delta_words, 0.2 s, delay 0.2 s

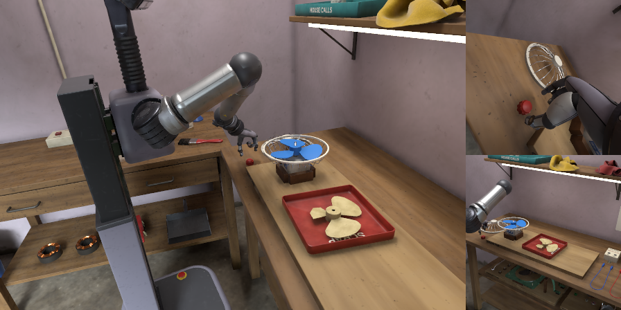R 13 529 1108, 1 100 0, 87 -1 49, 34, tips 12 7 104, 13 72 105, 5 36 62, -8 34 55. Camera 588, -4 44 90, 100 9 0

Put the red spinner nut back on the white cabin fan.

R right 1 down 29 away 1 tipaway 0 close 7t501507500i501493500m500500499r500500500
